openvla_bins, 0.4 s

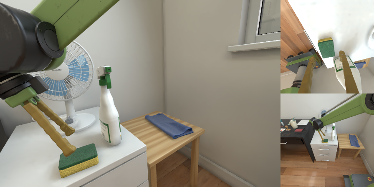R -191 122 337, 43 81 40, -47 -18 86, 85. Camera 422, -6 -97 -23

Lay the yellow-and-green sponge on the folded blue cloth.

131 148 134 128 130 128 226
